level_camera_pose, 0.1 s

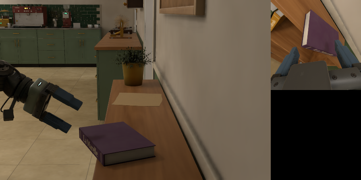R -172 272 888, 87 49 -7, 41 -79 -46, 89. Camera 338, 0 22 98, 100 0 0
R457568472587549493541421454089

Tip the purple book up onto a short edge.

R453571474591540486532413463086
